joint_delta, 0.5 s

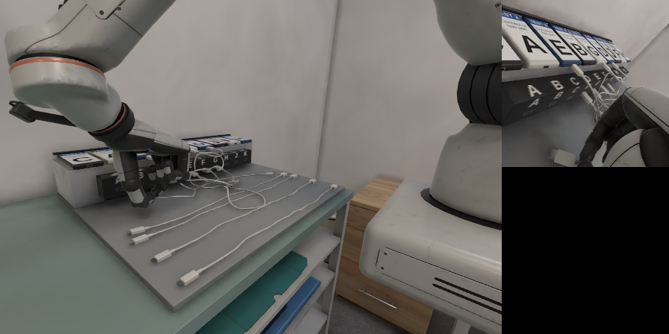R joints -43 41 93 -70 85 109, 571 254 41, 5 -15 -99, 41 -90 15, 0, tips 24 56 154, 27 74 157, 10 63 94, -14 59 84, -31 58 76. Torso joints 507. Base. Camera 123 486 254, 62 -74 -27, -76 -65 5

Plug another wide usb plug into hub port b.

R504533482529507532500t501510496i502491495m500501496r499502496l500501496 B500500500
